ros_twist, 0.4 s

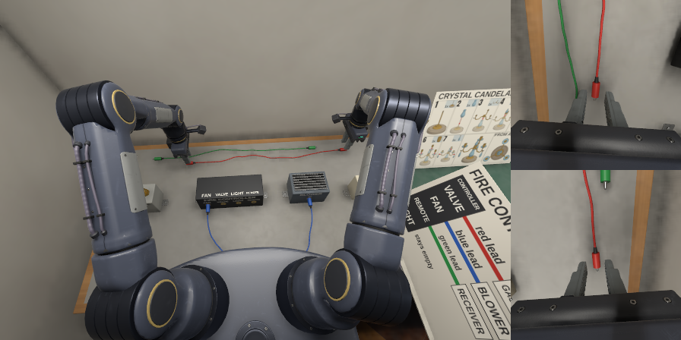R 593 -418 849, 0 0 -100, 100 4 0, 27. L 568 229 849, -1 0 -100, -100 -3 1, 27. Base. Head -4 58. Camera 43 -6 1573, 52 -4 -85, -7 -100 0

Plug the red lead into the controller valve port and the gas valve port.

right_twist: {linear: {x: -0.001, y: -0.002, z: -0.081}, angular: {x: 0.00, y: 0.00, z: 0.00}}
right_gripper: {position: 0.027}
left_twist: {linear: {x: 0.000, y: -0.001, z: -0.082}, angular: {x: 0.00, y: 0.00, z: 0.00}}
left_gripper: {position: 0.027}
cmd_vel: {linear: {x: 0.000, y: 0.000}, angular: {z: 0.000}}
head: {pan: 0.00, tilt: 0.00}
